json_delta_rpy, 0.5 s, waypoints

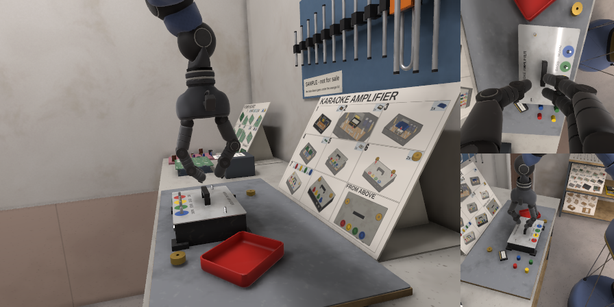R 648 -56 124, 1 1 -100, -97 26 -1, 20, tips 0 -22 176, 15 20 178, -15 20 178. Base. Camera 419 -614 252, 45 88 -16, 88 -46 -7

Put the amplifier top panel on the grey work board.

{"arm": {"position": {"x": -14.8, "y": -8.0, "z": -9.5}, "rotation": {"roll": -0.1, "pitch": 0.7, "yaw": 0.0}, "thumb": {"thumb_x": 0.0, "thumb_y": -0.1, "thumb_z": 0.1}, "index": {"index_x": 0.0, "index_y": -0.1, "index_z": 0.1}, "middle": {"middle_x": 0.0, "middle_y": -0.5, "middle_z": 0.0}}, "base": {"forward": -0.1, "left": -0.1, "turn_left": 0.0}}
